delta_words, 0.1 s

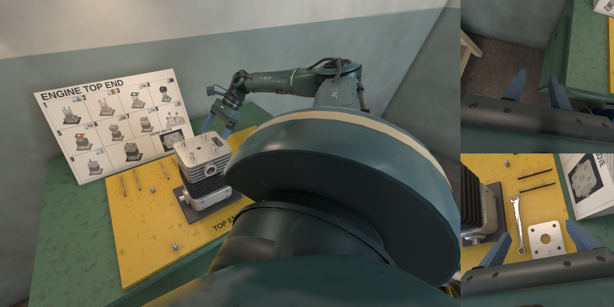R -65 413 567, -52 79 -32, -51 1 86, 98. L -472 347 -69, -35 74 57, 85 0 52, 40. Base. Head -62 41. Camera 513, 0 66 75, 100 0 0

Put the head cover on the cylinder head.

R left 6 down 25 away 6 tipnear 1 tipleft 2 L right 0 B500500500
